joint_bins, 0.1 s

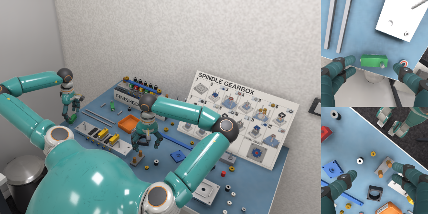R joints 137 48 -73 120 117 -89 -28, 334 -9 135, 0 0 -100, -65 76 -1, 64, tips 0 -41 145, 12 40 147, -12 40 146. L joints 111 123 -86 118 -74 84 -143, 363 475 55, 0 0 -100, -95 -31 0, 69, tips 0 43 146, 12 -42 147, -12 -42 147. Torso joints 378. Base. Camera -378 -455 1014, 69 38 -62, 53 -85 7

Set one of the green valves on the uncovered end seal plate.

128 128 128 128 128 128 128 130 128 128 128 128 128 128 128 128 128 127 128 127 129 127 127 128 140 128 128 128 128 128 128 128 128 128 128 128 128 128
